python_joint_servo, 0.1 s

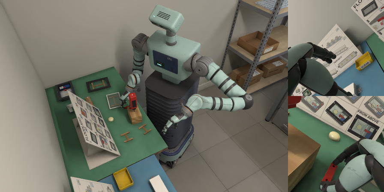R joints -2 14 -28 138 19 -109 99, 360 -146 36, 17 29 -94, 87 -50 0, 24, tips 13 13 104, 13 62 105, 6 37 55. L joints 13 74 -7 137 51 -59 65, 463 267 210, 44 -13 -89, -86 23 -45, 81, tips 13 10 103, 18 -89 104, 3 -89 105. Torso joints 246. Base. Camera 1069 595 1165, -54 -44 -71, -60 80 -4
right.servo_j([-0.029, 0.253, -0.484, 2.409, 0.338, -1.895, 1.728])
right.gripper.move(0.024)
right.move_thumb(0.013, 0.013, 0.104)
right.move_index(0.013, 0.062, 0.105)
right.move_middle(0.006, 0.037, 0.055)
left.servo_j([0.226, 1.290, -0.122, 2.391, 0.883, -1.036, 1.131])
left.gripper.move(0.081)
left.move_thumb(0.013, 0.010, 0.103)
left.move_index(0.018, -0.089, 0.104)
left.move_middle(0.003, -0.089, 0.105)
torso.move(0.246)
base.move(0.000, 0.000, 0.000)

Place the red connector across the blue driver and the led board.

right.servo_j([-0.036, 0.268, -0.382, 2.437, 0.419, -1.944, 1.728])
right.gripper.move(0.008)
right.move_thumb(0.013, 0.020, 0.103)
right.move_index(0.013, 0.055, 0.104)
left.servo_j([0.226, 1.288, -0.125, 2.390, 0.880, -1.036, 1.130])
